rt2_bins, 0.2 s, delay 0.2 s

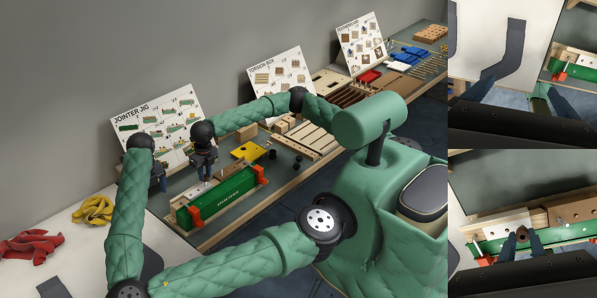R 673 140 144, 0 0 -100, -1 -100 0, 26. L 599 450 273, 0 0 -100, 0 -100 0, 110. Base. Camera -410 1044 1264, 60 -56 -58, -70 -72 -3

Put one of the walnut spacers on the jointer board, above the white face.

0 128 128 126 128 128 128 225 128 128 128 128 128 128 0 128 128 128
